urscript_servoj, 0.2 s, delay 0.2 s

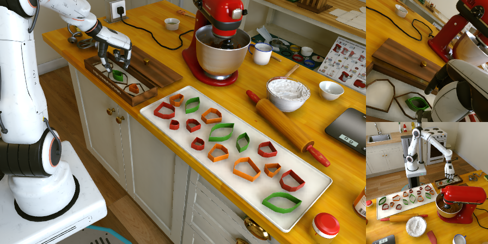R joints -54 14 109 -59 55 73, 480 402 974, -2 -1 -100, 99 -10 -2, 26, tips 21 35 176, 22 100 178, 9 63 94, -14 58 84, -30 57 76. Torso joints 501. Base. Camera 39 -600 1649, 47 58 -67, 81 -58 6
servoj([-0.9399, 0.2407, 1.8963, -1.0297, 0.9658, 1.2684])
rq_move(207)
set_thumb([0.021, 0.035, 0.176])
set_index([0.022, 0.100, 0.178])
set_middle([0.009, 0.063, 0.094])
set_ring([-0.014, 0.058, 0.084])
set_little([-0.030, 0.057, 0.076])
set_torso([0.501])
set_base([0.000, 0.000, 0.0000])

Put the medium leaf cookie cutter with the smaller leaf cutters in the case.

servoj([-0.8268, 0.1321, 1.9754, -1.0114, 0.9688, 1.2140])
rq_move(201)
set_thumb([0.021, 0.031, 0.176])
set_index([0.022, 0.101, 0.178])
set_middle([0.009, 0.062, 0.104])
set_ring([-0.014, 0.057, 0.093])
set_little([-0.030, 0.056, 0.083])
set_base([0.000, 0.000, -0.0001])
